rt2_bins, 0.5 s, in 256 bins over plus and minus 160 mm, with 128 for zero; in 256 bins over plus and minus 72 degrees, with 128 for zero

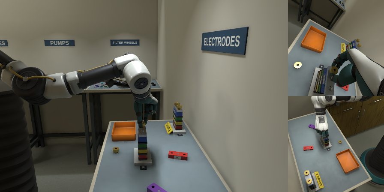R 505 -513 138, 0 0 -100, 75 66 0, 18, tips 16 29 124, 24 62 126, 6 62 125, -10 43 56, -22 42 51. Base. Camera 110 -1108 432, 54 80 -26, 83 -56 0

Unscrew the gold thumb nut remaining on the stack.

0 128 128 128 128 127 132 246 128 128 128 128 128 128 127 128 128 128 129 128 128 128 128 128 128 128
